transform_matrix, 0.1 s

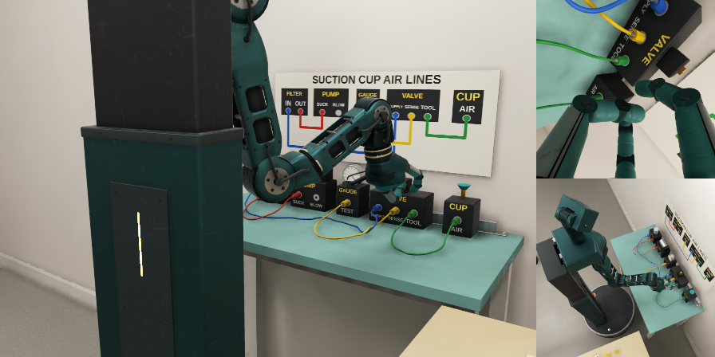R 460 -222 110, 78 -17 -60, 61 0 80, 22, tips 0 14 130, 19 11 153, -19 11 152. Base. Camera -672 -518 376, 84 50 -20, 51 -86 0
matrix: 0.136 0.606 0.784 0.460 0.985 -0.002 -0.170 -0.222 -0.101 0.796 -0.597 0.110; gripper: 0.022; thumb: 0.000 0.014 0.130; index: 0.019 0.011 0.153; middle: -0.019 0.011 0.152
base: 0.000 0.000 0.000

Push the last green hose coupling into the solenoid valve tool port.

matrix: 0.139 0.588 0.797 0.436 0.982 0.020 -0.186 -0.219 -0.125 0.809 -0.575 0.119; gripper: 0.048; thumb: 0.000 -0.033 0.152; index: 0.031 0.018 0.153; middle: -0.031 0.018 0.152
